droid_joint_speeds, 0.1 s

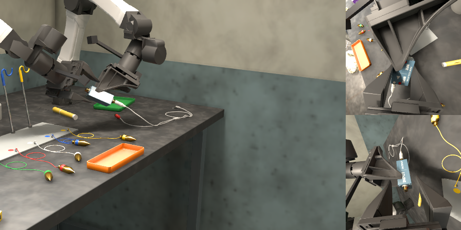R joints 53 2 130 -7 72 -108, 333 77 122, 23 81 -54, -5 -54 -84, 62. L joints 12 16 101 64 50 54, 332 101 120, -15 -62 -77, -71 61 -35, 44. Camera 1088 -1066 413, -39 89 -25, 91 41 6

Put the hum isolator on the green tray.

[0.00, 0.00, 0.00, 0.00, 0.00, 0.00, 0.18, -0.39, 0.00, 0.11, 0.08, 0.19, -0.59, 0.54]
